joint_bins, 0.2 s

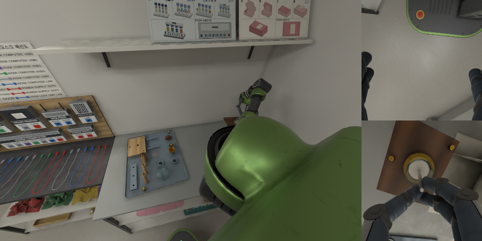R joints 80 57 62 32 -99 124, 248 -891 1079, -8 -4 -100, -97 24 7, 0, tips 0 -7 145, 12 8 147, -12 4 145. L joints 0 -55 130 0 -108 0, 73 219 742, 13 0 -99, -99 0 -13, 126, tips 0 75 145, 12 -74 147, -12 -74 147. Torso joints 601. Base. Head -47 41. Camera 88 -65 1616, 52 -55 -65, -73 -68 0

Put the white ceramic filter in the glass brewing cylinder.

128 127 127 128 130 127 0 128 128 128 128 128 128 128 128 128 128 128 128 128 128 128 255 128 128 128 128 128 128 128 128 128 128 128 128 128 128 128
